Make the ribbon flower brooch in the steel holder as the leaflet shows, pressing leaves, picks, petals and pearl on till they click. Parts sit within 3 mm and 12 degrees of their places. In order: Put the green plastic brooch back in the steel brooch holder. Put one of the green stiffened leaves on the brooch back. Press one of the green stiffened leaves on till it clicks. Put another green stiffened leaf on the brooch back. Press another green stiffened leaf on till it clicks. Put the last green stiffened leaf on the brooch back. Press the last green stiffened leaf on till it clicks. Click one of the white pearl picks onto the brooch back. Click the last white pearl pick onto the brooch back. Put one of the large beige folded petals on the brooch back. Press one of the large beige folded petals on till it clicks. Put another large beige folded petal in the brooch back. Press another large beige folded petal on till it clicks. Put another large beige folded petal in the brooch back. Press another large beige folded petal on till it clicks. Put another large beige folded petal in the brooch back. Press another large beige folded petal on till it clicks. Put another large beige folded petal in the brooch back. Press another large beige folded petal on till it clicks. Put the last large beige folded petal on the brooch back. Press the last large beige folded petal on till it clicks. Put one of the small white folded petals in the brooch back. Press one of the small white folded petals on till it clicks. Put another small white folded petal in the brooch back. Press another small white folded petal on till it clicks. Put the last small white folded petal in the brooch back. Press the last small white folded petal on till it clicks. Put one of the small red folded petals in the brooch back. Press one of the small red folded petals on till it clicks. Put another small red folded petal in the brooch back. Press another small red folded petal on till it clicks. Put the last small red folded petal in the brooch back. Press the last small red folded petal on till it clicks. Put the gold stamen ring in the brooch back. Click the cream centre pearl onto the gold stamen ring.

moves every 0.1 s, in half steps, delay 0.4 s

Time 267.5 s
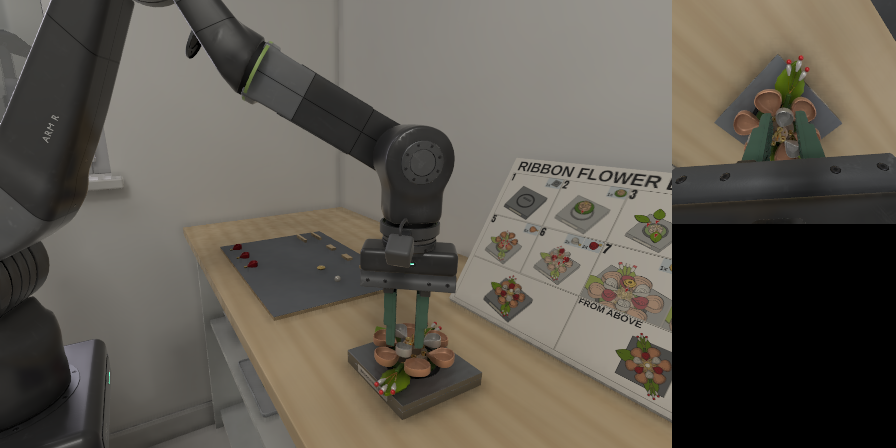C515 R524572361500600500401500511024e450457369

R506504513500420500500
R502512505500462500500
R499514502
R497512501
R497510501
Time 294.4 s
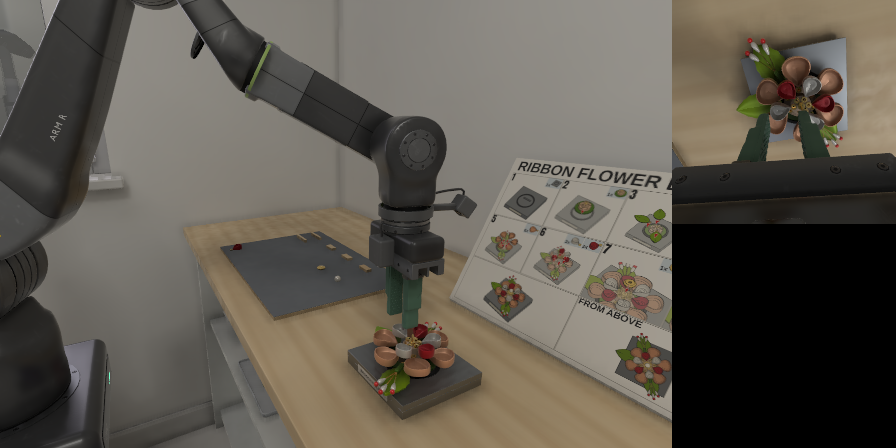C515 R523570374500600500538500407030e449456373

R424498609502496501500
R423500608502494501500
R424498609502492501500
R424498609500492500500
R424498609500492500500
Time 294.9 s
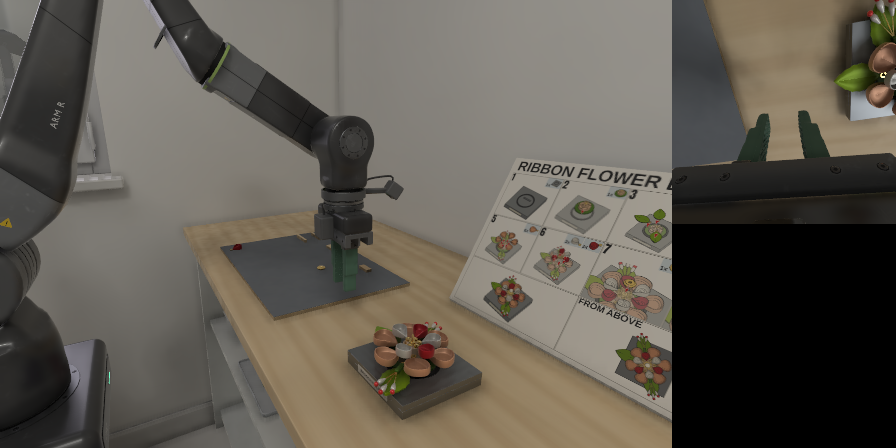C515 R505569400500600500540500408030e435451384

R423500611502492501500
R424500609502492501500
R424498609502492501500
R426498610502494501500
R426500610502494501500
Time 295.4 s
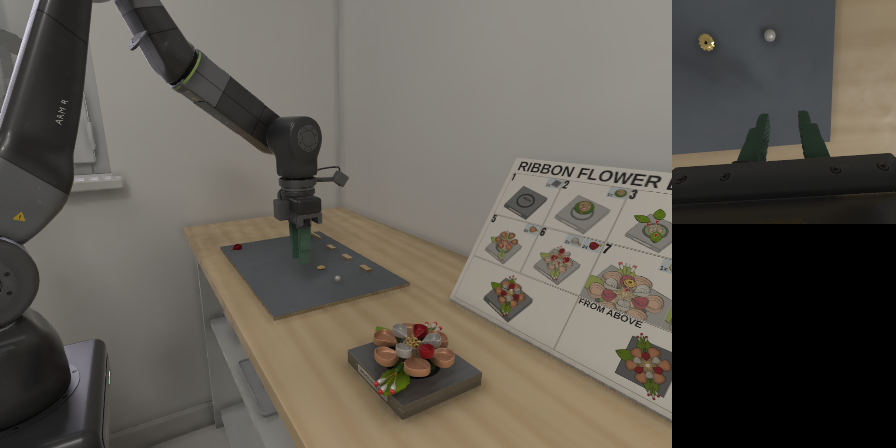C515 R482569433501600499547499412030e424449394

R426498610502494501500
R424498609502496501500
R426498610502496501500
R427500608
R429506605502498501500
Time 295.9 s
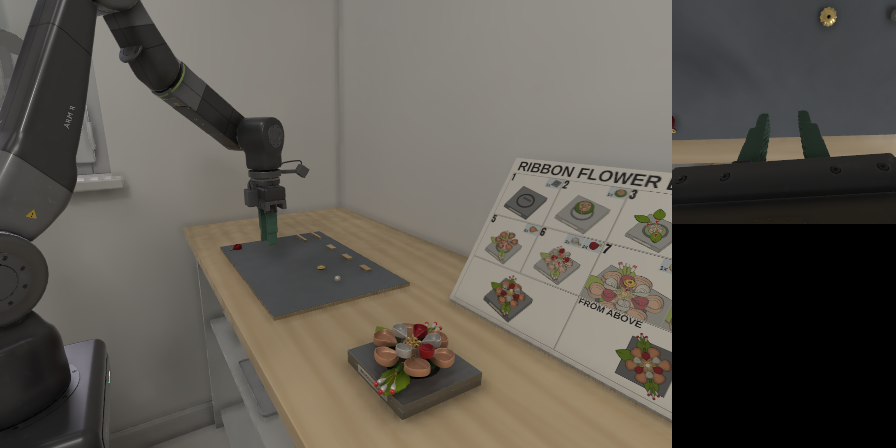C515 R462569463500600500553499415030e415452406

R440522585502498501500
R456540560
R479542532
R492534509
R500518500
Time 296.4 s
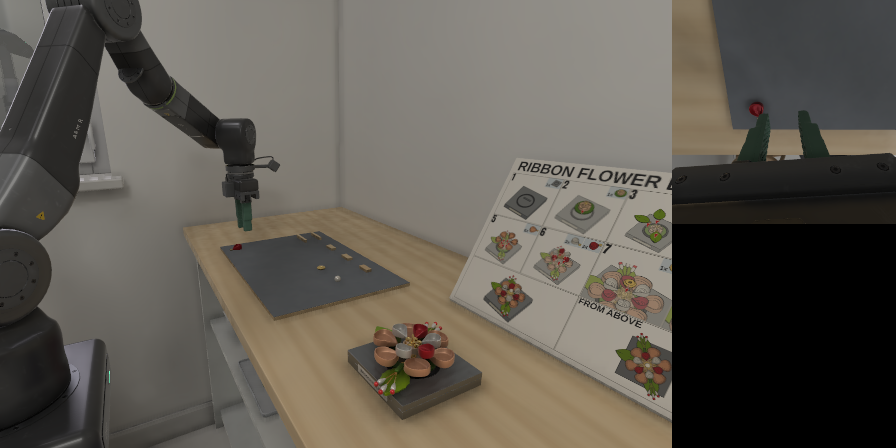C515 R442571492500600500555500416030e407459422

hold
hold
hold
hold
hold
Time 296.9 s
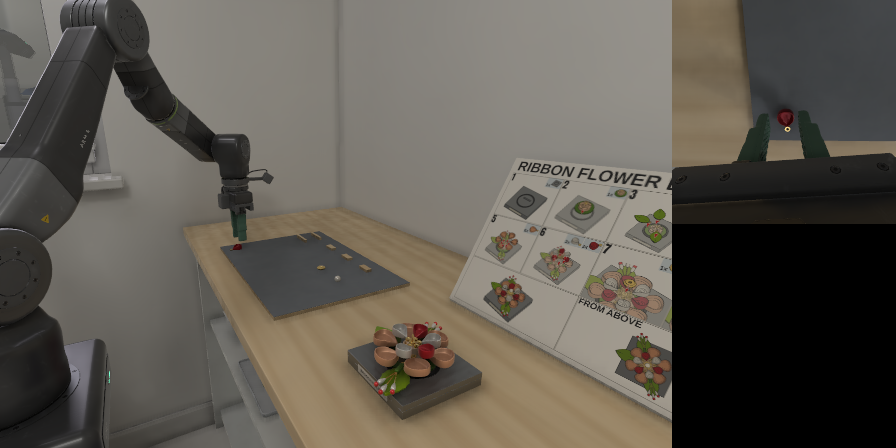C515 R437579498500600500555500417030e406465430

R501498494
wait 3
R498512499500496500500
R498524499500494500500
R498524499
R499516497
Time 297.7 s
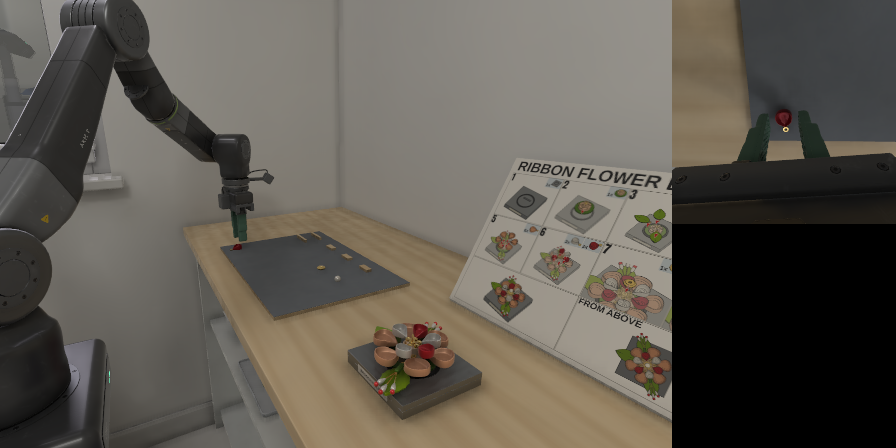C515 R438579497500600500555500417030e406465430

R499508497
hold
R501500498
R501500498500500500497
hold
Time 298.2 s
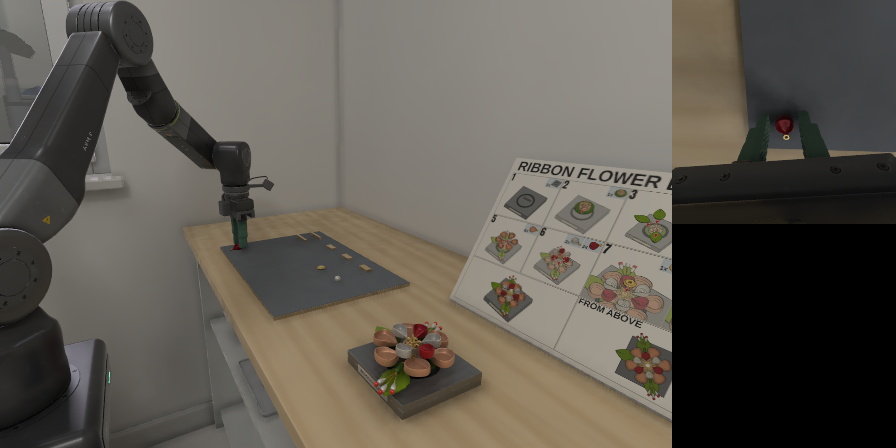C515 R437584498500600500557500418030e406467432

hold
R499498497500500500497
hold
R498498499500500500497
hold
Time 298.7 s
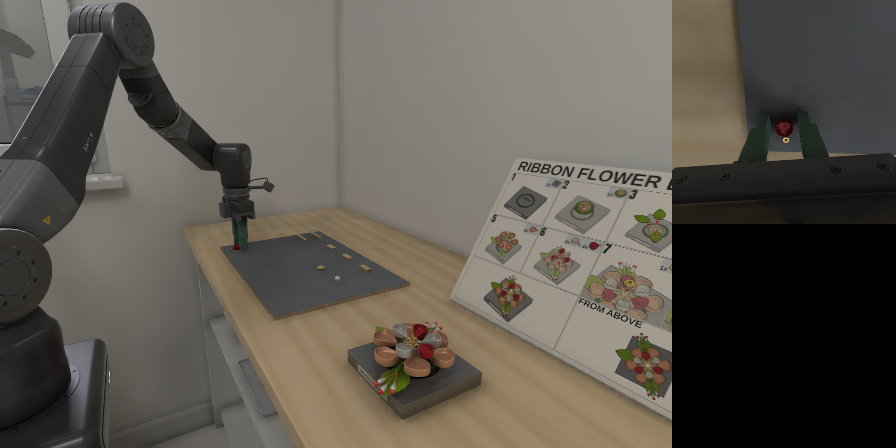C515 R438585498500600500557500418027e406467433

R499498497500500500497
hold
hold
hold
R499492497
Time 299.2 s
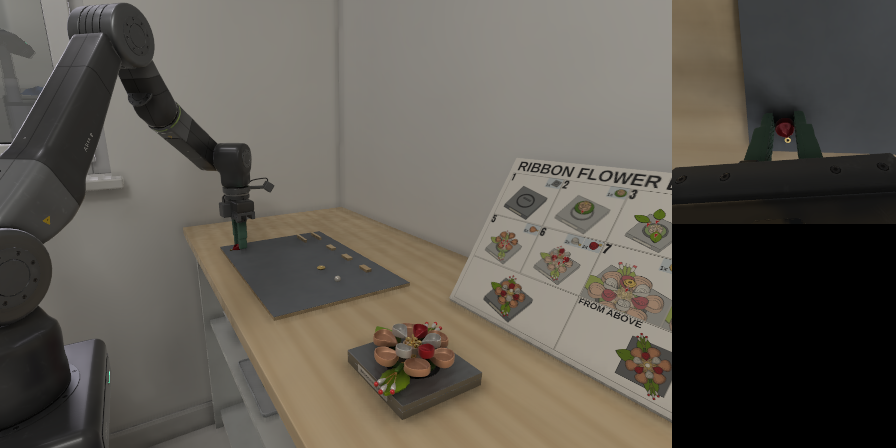C515 R437585498500600500557500418021e406467433

R499484497
R498474499
R498468499
R499478497
hold
hold
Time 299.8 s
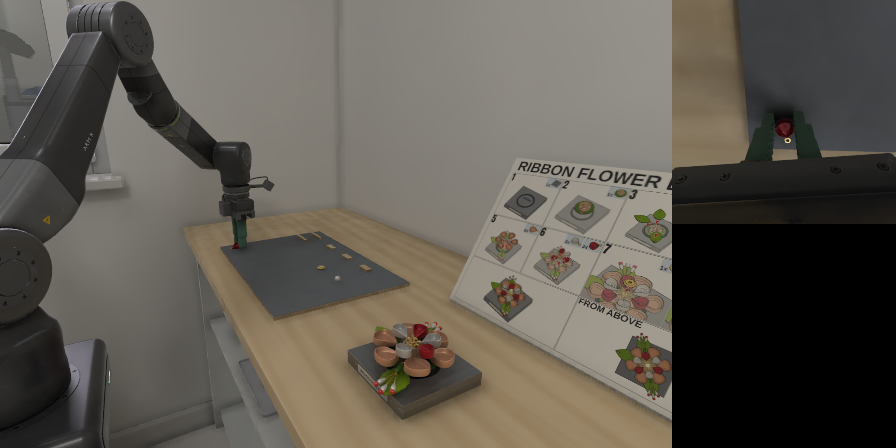C515 R437583497500600500557500418020e406467432

R511474481500492500500
R523450460500484500500
R541446429502470501500
R555460407500456500500
R566476392501446498500
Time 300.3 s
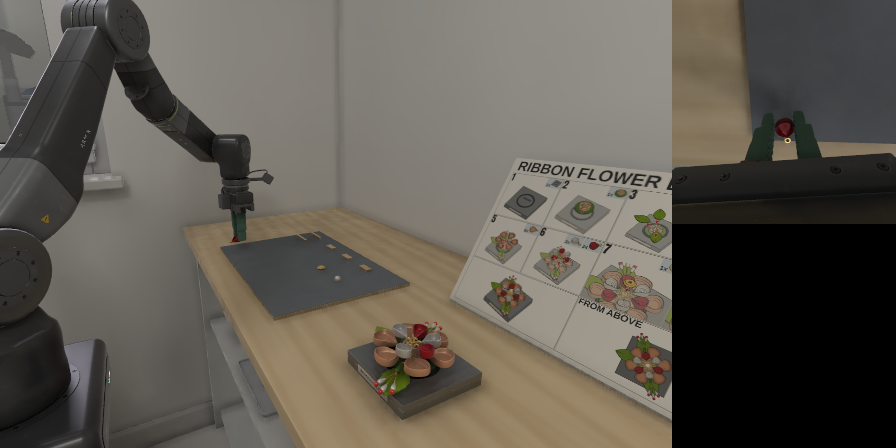C515 R437579498500600500557500418020e406465430

R568490389500442500500
R566498388500440500500
R566500388498438499500
R567498386499438497500
R569498387499440497500
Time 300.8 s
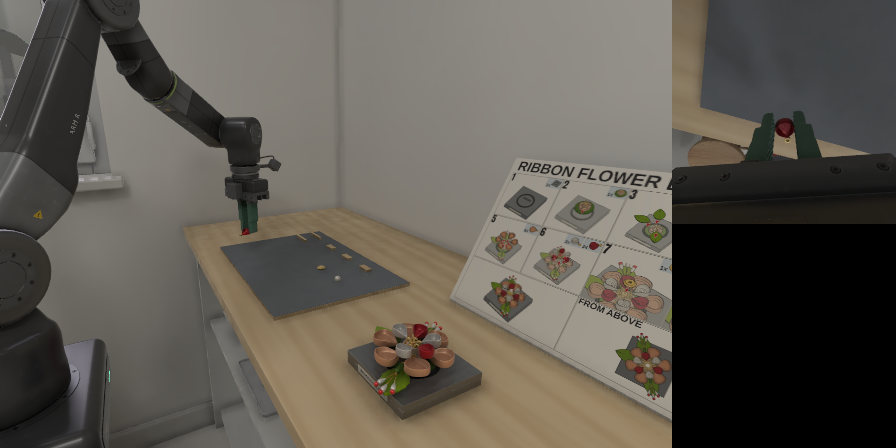C515 R450569478500600501581501441020e410455415

R569500387498440499500
R568500389498438499500
R569498387500438500500
R569498387500440500500
R569500387498440499500
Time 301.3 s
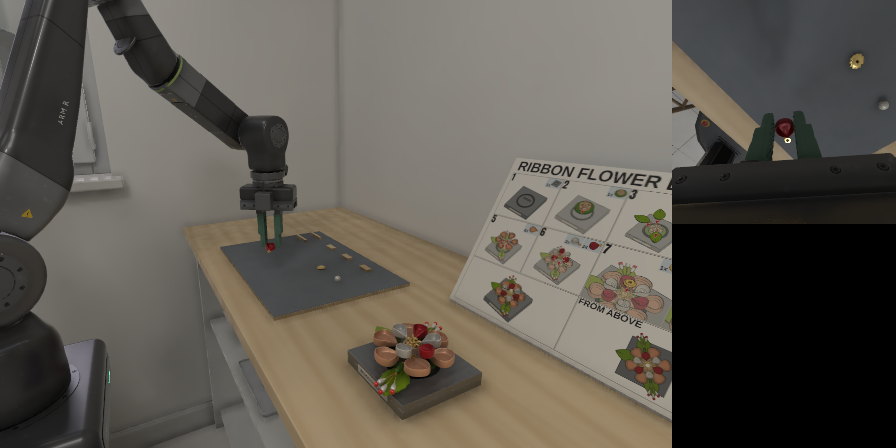C515 R468569448500600501600500494020e417449400

R568500389499440497500
R568500389499440497500
R569500387498438499500
R569500387498438499500
R568500389498440499500
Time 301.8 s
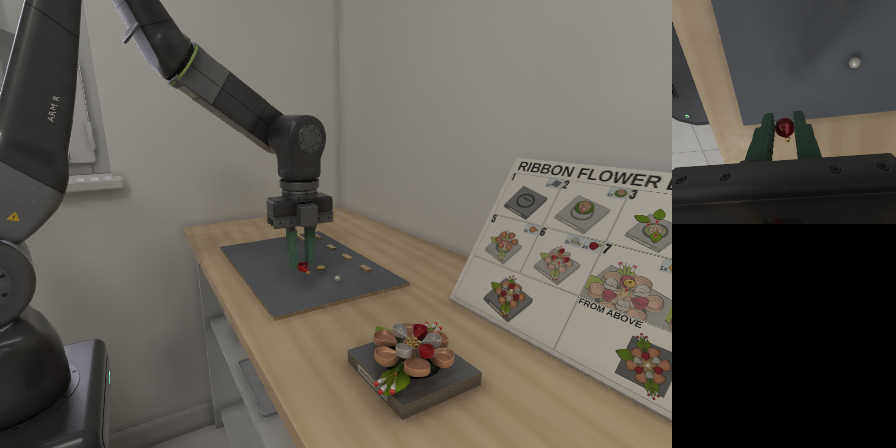C515 R485569421499600501590501544020e425448389

R568498389499442497500
R565500394499446497500
R553502415498460499500
R536506440498474499500
R521514468498486499500
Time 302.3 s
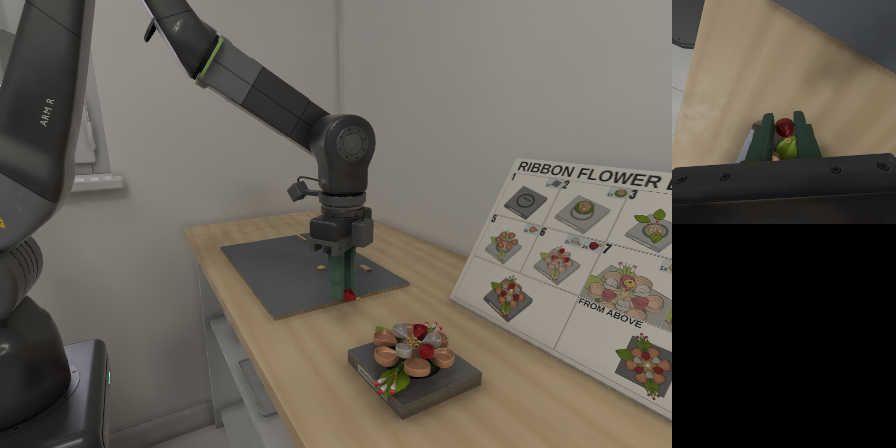C515 R506569388499600500546500589020e436450378

R506522490
R498516499
hold
hold
hold
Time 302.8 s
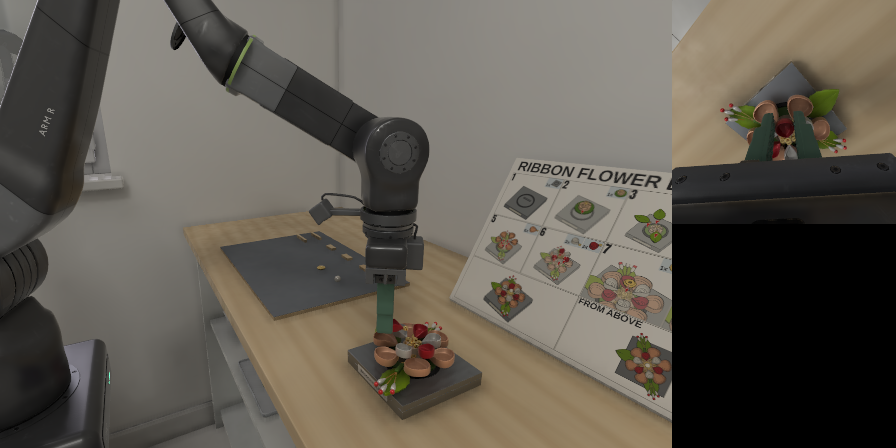C515 R518571368499600500515500599020e446454371

hold
hold
R497498501
R496498502
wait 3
R498502499500494500500
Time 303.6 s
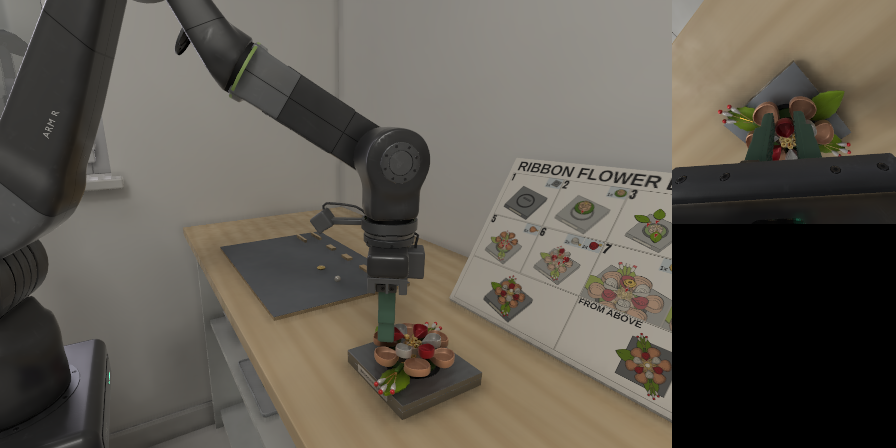C515 R518573368500600500515500599020e447455371

R499504497500490500500
R498506496
R497504498501498498500
R497504501
R499504502
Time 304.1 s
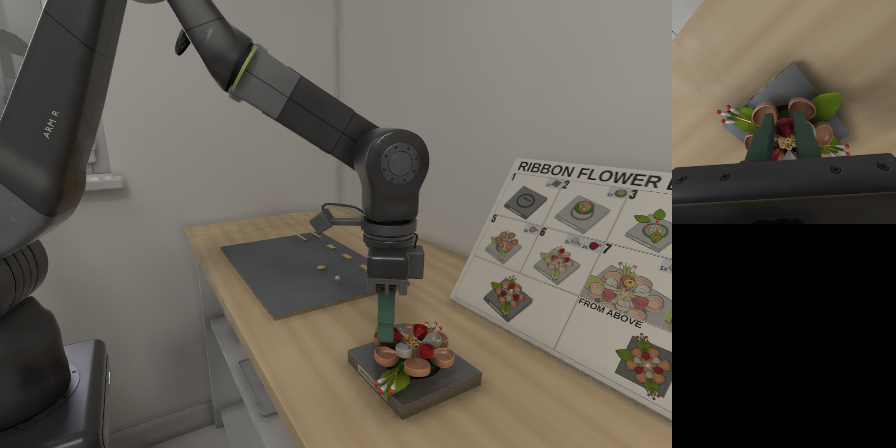C515 R518573368500600500512501599020e447455372

hold
hold
hold
R498498499500500500504
hold
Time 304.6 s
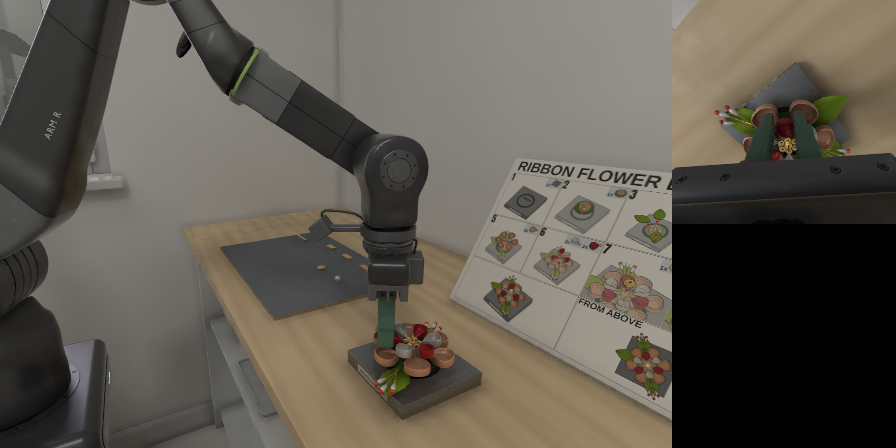C515 R518575368500600500510500600020e448456371

R498492499
R497482501
R502480501500522500500
R509490500500564500500
R517498498500594500486
R519500499500604500500
R519498499500604500500
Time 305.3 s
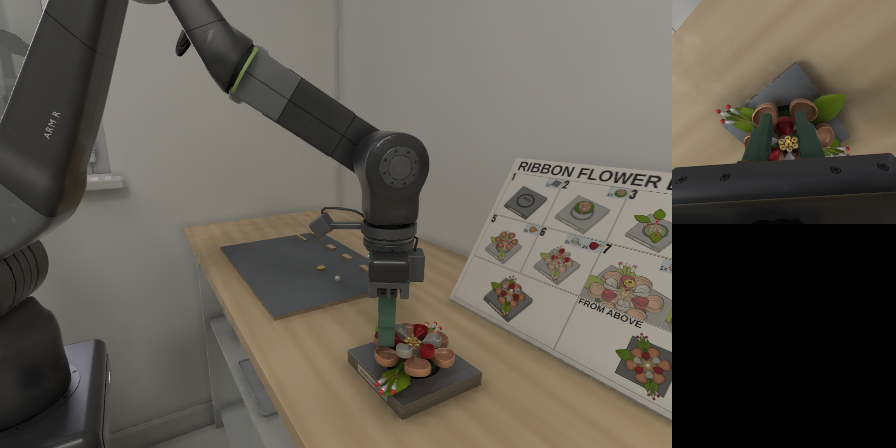C515 R518573368500600500510500600024e447455371

R516498500500604500500
R516500500500604500500
R516500500500604500500
R514502499500580500500
R505510498500538500500
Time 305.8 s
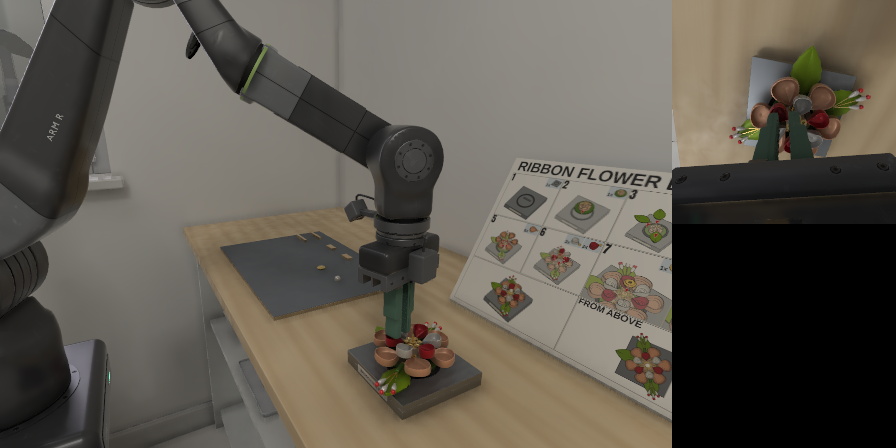C515 R523572368500600500579500562010e449457371

R500516500
R497512501
R497512501
R499516502500500500500
R499516502
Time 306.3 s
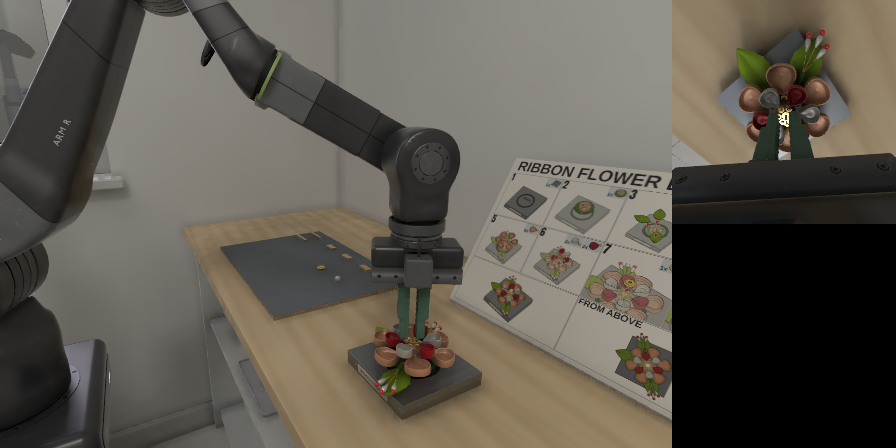C515 R527573367500600500600500491010e453459371

hold
hold
R497492501501500498522
R497472505
R491466525501504498500
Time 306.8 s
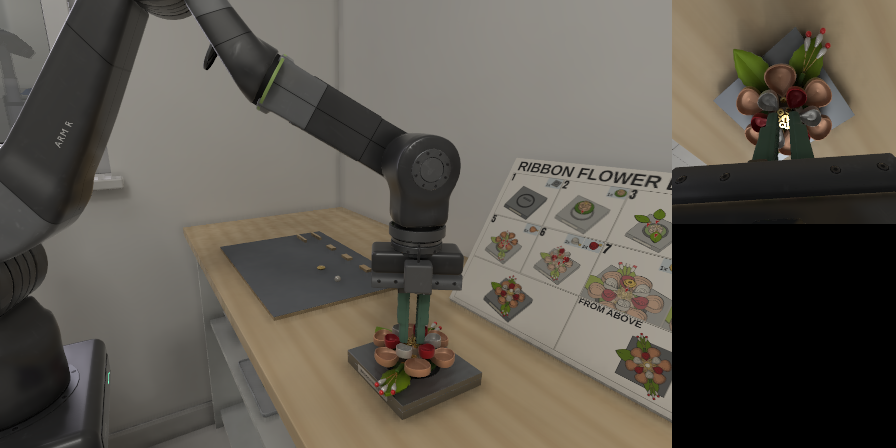C515 R527575367499600500600501490010e454460372

R480474548500510500500
R468488581500518500500
R458494607500526500500
R452498620500534500500
R454498621500540500500
R454498621500544500500
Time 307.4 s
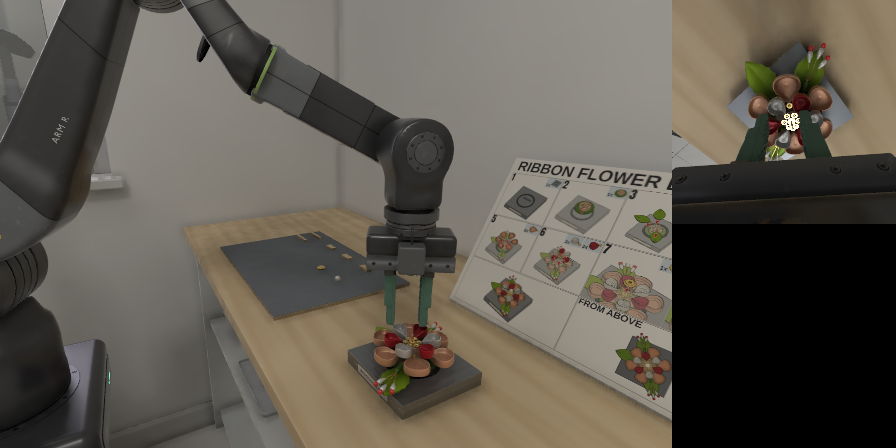C515 R525570373499600500599501486032e450457373

R454500621502544501500
R454500621503544499500
R454500621502544501500
R453498623502544501500
R454498621500544500500
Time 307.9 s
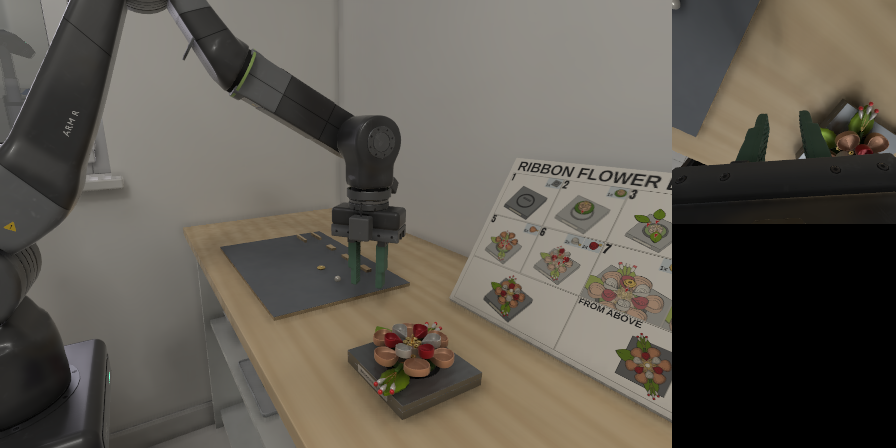C515 R513569404500600499589500455032e441455387

R453500618500538500500
R457506616502532501500
R465526593502524501500
R475542564502516501500
R486544533
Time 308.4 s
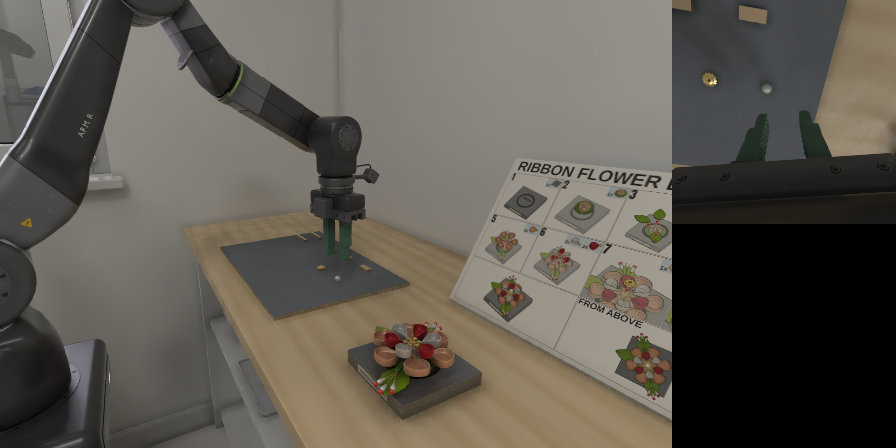C515 R501569437500600499563499423032e435456401

R496534511503502499500
R499518497
hold
R499498497
hold
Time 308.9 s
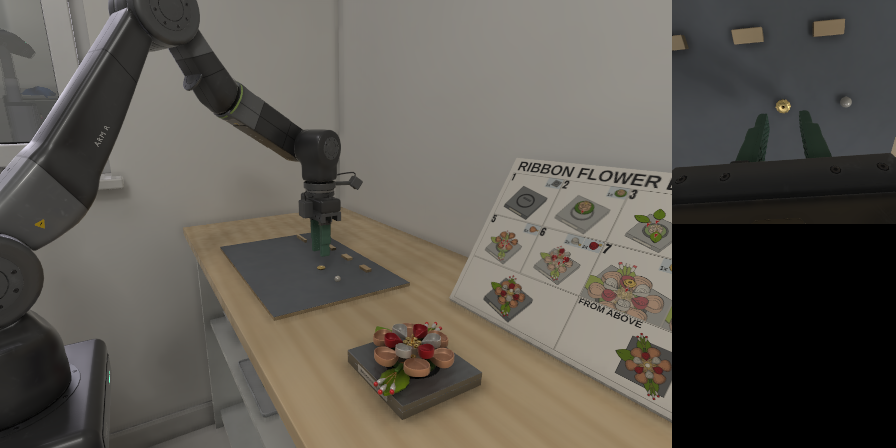C515 R492577460500600499547500412032e434463414

hold
hold
hold
R500498496
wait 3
R498512499
